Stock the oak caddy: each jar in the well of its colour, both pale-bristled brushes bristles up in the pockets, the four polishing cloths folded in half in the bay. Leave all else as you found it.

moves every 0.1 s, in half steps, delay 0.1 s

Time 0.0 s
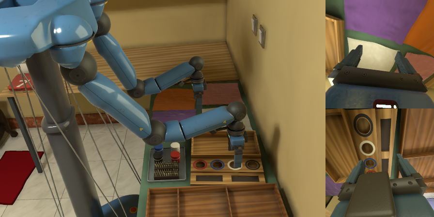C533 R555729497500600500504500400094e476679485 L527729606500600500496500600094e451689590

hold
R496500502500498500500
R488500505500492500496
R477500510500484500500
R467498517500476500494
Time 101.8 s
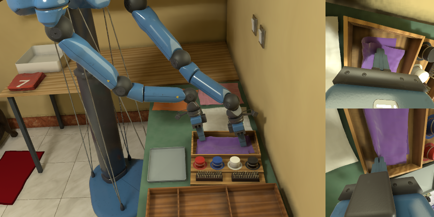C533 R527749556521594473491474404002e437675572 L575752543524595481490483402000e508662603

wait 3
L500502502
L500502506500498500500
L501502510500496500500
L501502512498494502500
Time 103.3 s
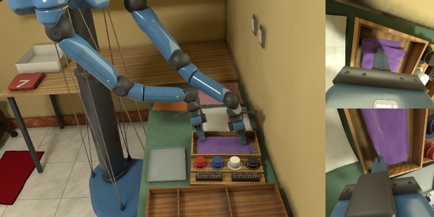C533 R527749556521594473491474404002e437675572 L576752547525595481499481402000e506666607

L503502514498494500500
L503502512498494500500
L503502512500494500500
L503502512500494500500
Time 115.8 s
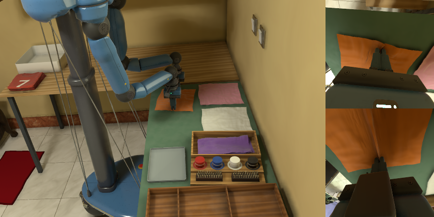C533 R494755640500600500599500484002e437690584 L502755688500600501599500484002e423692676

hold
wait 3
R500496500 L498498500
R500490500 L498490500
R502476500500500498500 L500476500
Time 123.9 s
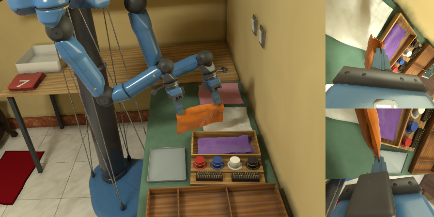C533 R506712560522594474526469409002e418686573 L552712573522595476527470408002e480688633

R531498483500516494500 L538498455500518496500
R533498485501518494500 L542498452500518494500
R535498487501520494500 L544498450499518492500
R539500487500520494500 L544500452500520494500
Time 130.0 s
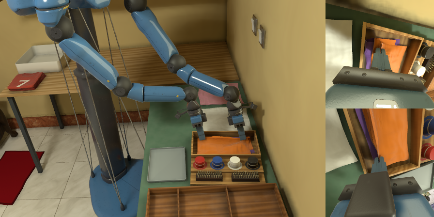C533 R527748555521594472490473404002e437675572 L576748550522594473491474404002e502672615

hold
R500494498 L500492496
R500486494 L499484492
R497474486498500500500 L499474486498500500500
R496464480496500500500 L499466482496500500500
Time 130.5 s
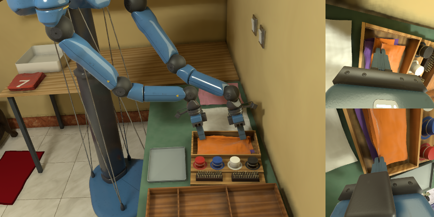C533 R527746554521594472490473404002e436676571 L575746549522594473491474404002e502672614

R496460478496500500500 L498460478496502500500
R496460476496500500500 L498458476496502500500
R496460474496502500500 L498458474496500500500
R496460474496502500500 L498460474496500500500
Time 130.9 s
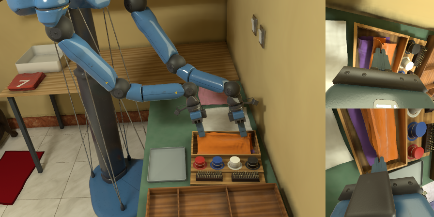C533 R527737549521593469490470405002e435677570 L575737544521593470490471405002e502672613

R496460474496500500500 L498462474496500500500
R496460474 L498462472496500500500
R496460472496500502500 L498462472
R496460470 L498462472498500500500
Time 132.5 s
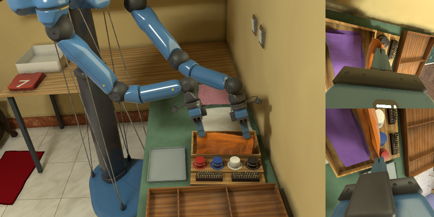C533 R525720527520590463491464407002e434677563 L573723522521591463491465407002e505661600

hold
hold
hold
hold
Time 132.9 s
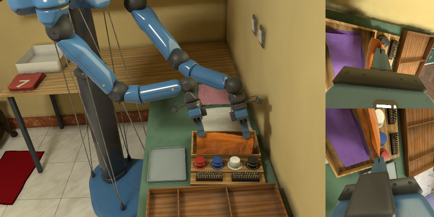C533 R525720526520591463491464407002e434677563 L573723521521591463491465407002e505661600

hold
hold
hold
hold
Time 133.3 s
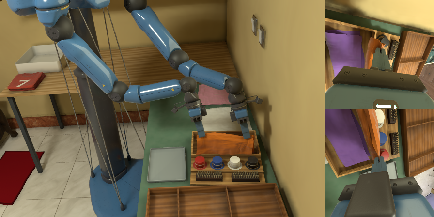C533 R525720526520590463491464407002e434677563 L573723522521591463491465407002e505661600

hold
hold
R498502502 L500504500
R498508502 L500508500
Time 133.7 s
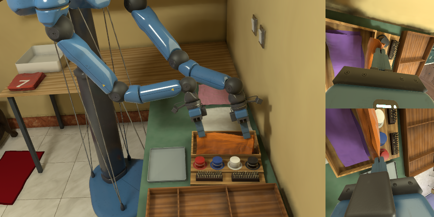C533 R525720526520590463491464407002e434677563 L573723522521591463491465407002e505661600

R498514502 L500514500
R498520502 L502522502
R500524504 L502526502
R498526504 L502526504
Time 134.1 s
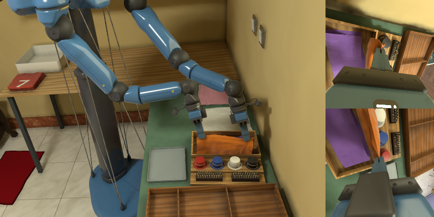C533 R525725527520591463491464407002e434677563 L573728522520591464491465407002e506660600

R499522506 L502522506
R499520510 L501520508
R501516516 L501514514
R502512522502500500500 L504510520502500500500
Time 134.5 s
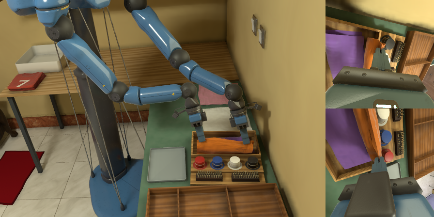C533 R525729528520590463491464407002e434677563 L573732524521591464491465407002e506660601

R500508528 L504508524
R501508532 L504506528
R502510530502500500500 L502506528
R502510530 L504506526502498498500
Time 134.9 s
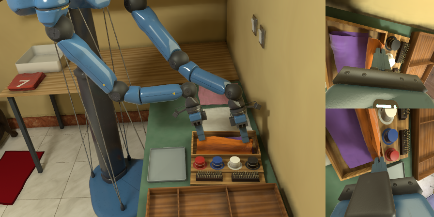C533 R525731534520591464491465407002e434677565 L573734529520591464491465407002e505664604

R502510528 L504510526
R500512526502502500500 L502510524502500500500
R500514526 L502512522
R502514526502500500500 L504512522
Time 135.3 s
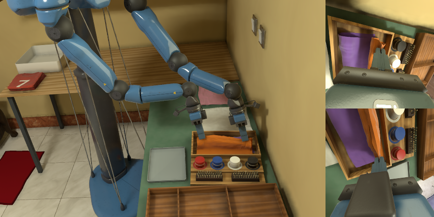C533 R526734540520591464490466407002e434677567 L574736534520592466491467406002e504667607

R502514524 L504514522502500498500
R502516524502500500500 L504514522
R502516524 L504514520
R502516524502500500500 L504514520502500500500
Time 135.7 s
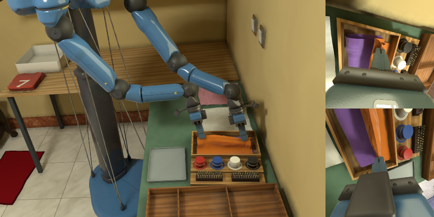C533 R526737544521592465490467406002e435677569 L574739539521592467491468406002e503669610

R500518524504500500500 L502514520
R500518524504500500500 L502516520504500500500
R500520522504500500500 L501516518
R502520522504500500500 L503514518502500498500
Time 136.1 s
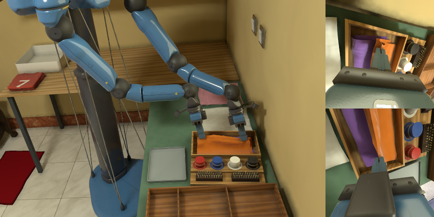C533 R527742550521592468490469405002e435677570 L575743543521593469491470405002e503670611

R500520522504500500500 L503516518504500498500
R500520520504500500500 L503514516504500500500
R499520518504500500500 L501514516504500500500
R501518518506500500500 L501512514504500498500
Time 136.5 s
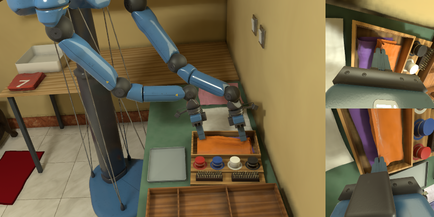C533 R527745553521593470490471405002e436676571 L575746546521593471491473404002e503671612

R501516514 L503510510504500498500
R501510508 L502506506
L500502504
R498500504
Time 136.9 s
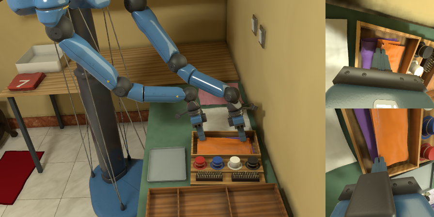C533 R527748555521594472490473404002e437675572 L575748548522594473490474404002e503671613

hold
hold
R500500500
L500500500500500500514
hold
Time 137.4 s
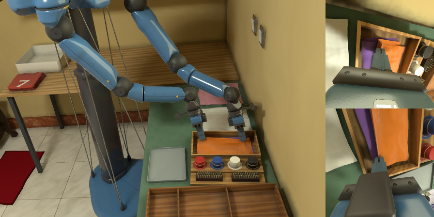C533 R527748555521594472490473404002e437675572 L575748548521594473491474404002e503671613

hold
hold
hold
hold
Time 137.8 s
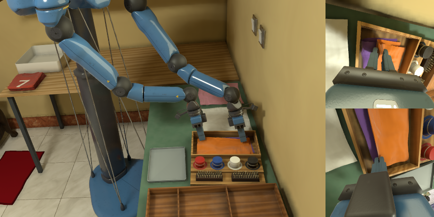C533 R527748555521594472490473404002e437675572 L575748548522594473490474404016e503671613

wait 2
L500490502
L500480504502500500497
L500474504504500500497
L498476498504500500490
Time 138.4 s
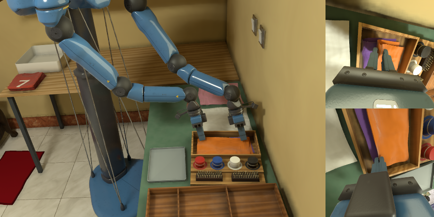C533 R527748555521594472490473404002e437675572 L576744549522594474490476403016e502672613

L498488480506500498500
L497504462510498495484
L495518464
L496524476504500500500
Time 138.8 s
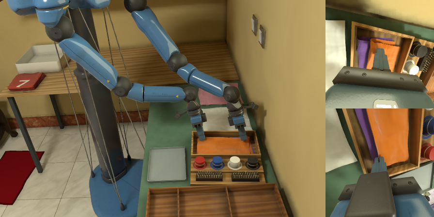C533 R527748555521594472490473404002e437675572 L575745543524595479491481402000e504666607

L499524490
L500518496
L500518500
L500516500
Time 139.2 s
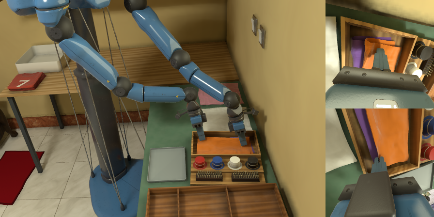C533 R527748555521594472490473404002e437675572 L575750541524595480491482402000e508660603

L500512502
L500508500
hold
hold
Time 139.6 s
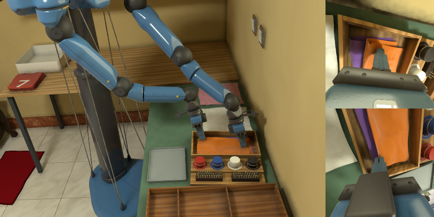C533 R527748555521594472490473404002e437675572 L575752541524595480491482402000e510658601

hold
L498500502
L500502502
L500502506498498500500
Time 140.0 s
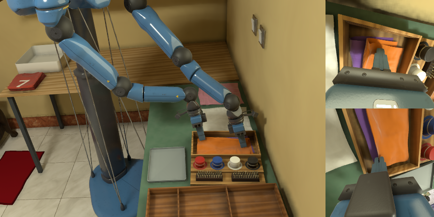C533 R527748555521594472490473404002e437675572 L575752541524595480491482402000e510658601

L501502512498496500500
L503502514498494500500
L503502514500494502500
L503502512500494502500
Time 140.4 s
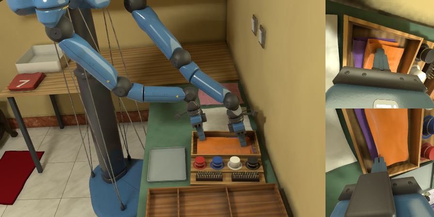C533 R527748555521594472490473404002e437675572 L575752544524595479494480402000e508662604

L503502512498494502500
L501502512498494502500
L501502514500494500500
hold
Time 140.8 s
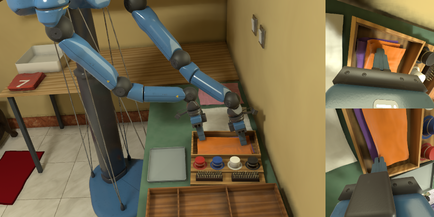C533 R527748555521594472490473404002e437675572 L576752546524595479499479402000e507664607

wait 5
R500500500500500500514
hold
hold
hold
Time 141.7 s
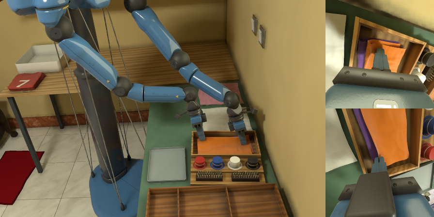C533 R527748555521594472490473404002e437675572 L576752546524595480499479402000e507665607

hold
hold
hold
hold
R500492502 L500492502
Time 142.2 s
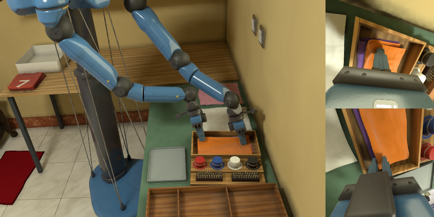C533 R527748555521594472490473404016e437675572 L576752546524595480499479402000e507665607

R500482504 L500480502500502500500
R500468506502500500500 L498462502
R499456506 L496444502500504500500
R496450502504500500500 L492436505500504500500
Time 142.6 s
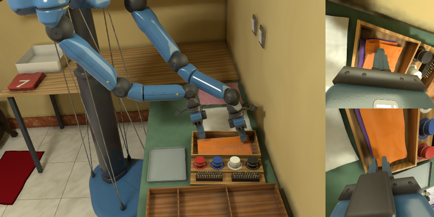C533 R528741556521594473490474404016e436676572 L576744547524595479498479402000e503669610

R494450500506498500508 L489436509498502500514
R489456489506490503500 L483448509500494502500
R482464477509482507518 L479460510505486508530
R473472460509476509500 L475468508509482509500
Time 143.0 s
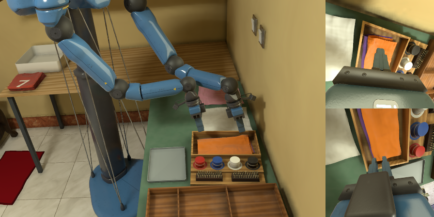C533 R525732554521596479498479402017e433678570 L572732549522596481502480402000e499673613

R465476447509474509525 L471472508509480509540
R463480443509474509500 L464476507507478509529
R463480443507474509500 L462478503507478511500
R463482445505474512500 L460480501507476513500
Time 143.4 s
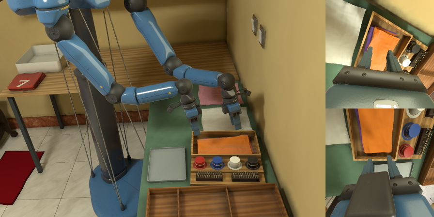C533 R517727542517598489519486403042e429680563 L565727550517598490519486403042e497674612

R467484445505472516500 L458482497507472513500
R471486444505472516500 L455484494505472516500
R471486444505472516500 L453486490505472516500
R471488446505472516500 L451490488505472516500
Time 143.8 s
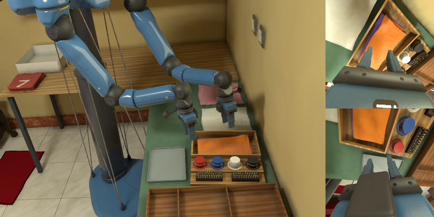C533 R511724530508600496540493409042e431678556 L555723549508600497540494409042e496673609

R474490448505474514500 L453490486505474514500
R481492461503482510500 L465494489505482510500
R486496475500490506500 L477496492503488508500
R495498488500494502500 L488498497
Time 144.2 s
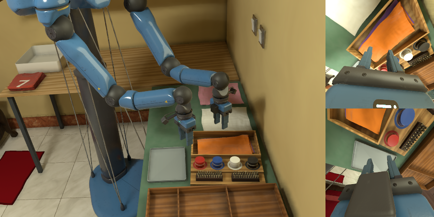C533 R506722521501600500553499415042e433676551 L547722546500600501554500416042e495672606

hold
L500500502
hold
hold
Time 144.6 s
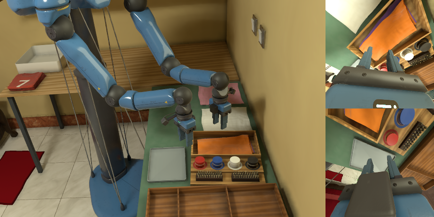C533 R506722520500600500554499416042e433675551 L547722546500600501554501416042e495672606

B500500505
B500500514
B500500525
R500498502 B500500535
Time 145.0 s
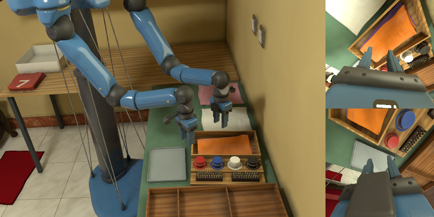C533 R510722524501600500558499418042e436675552 L549722552500600501558501418042e496672610

B500500544
B500500552
B500500559
B500500565
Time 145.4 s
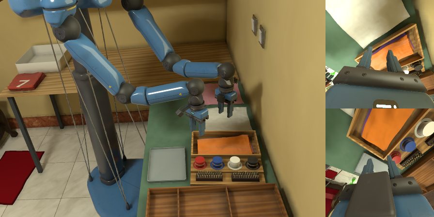C533 R524722542501600500570499428042e447675558 L559722575499600501570501428042e497672624

B500500570
B500500574
B500500577
B500500579
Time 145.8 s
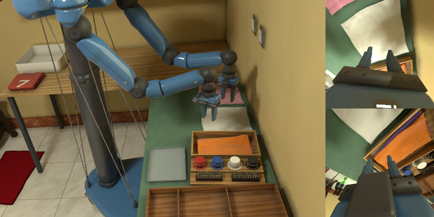C533 R542722574501600500586499448042e461675569 L567722616499600500586501448042e495672644

B500500580
B500500579
B500500575
B500500571
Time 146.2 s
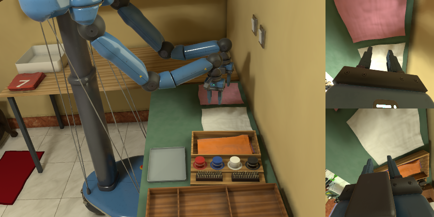C533 R549722604501600500594499467042e472675583 L565722649499600500594501467042e487672665

B500500566
B500500560
B500500553
B500500545
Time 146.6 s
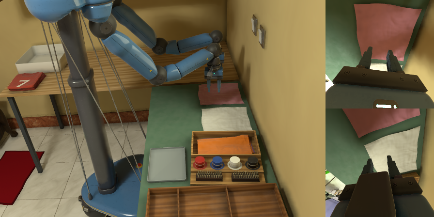C533 R550722634501600500599499487042e479675596 L557722681499600500599501487042e478672680

B500500536
B500500526
B500500516
B500500507
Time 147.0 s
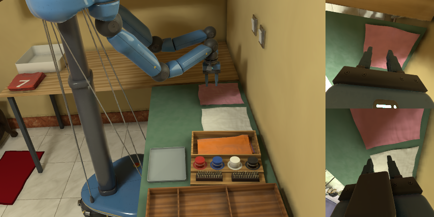C533 R549722643501600500600499494042e481675603 L552722692499600500600501494042e473672686

hold
hold
R500500500 L500500500
R500508500e500508500 L500508500e500508500
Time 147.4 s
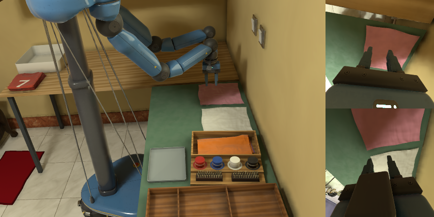C533 R549722643501600500600499494042e481675603 L552722692499600500600501494042e473672686

R500522500e500524500 L500522500e500524500
R498538500e500538500 L498538500e500538500
R500548500e498542500 L500548500e498542500
R500550500e500542500 L500550500e500542500
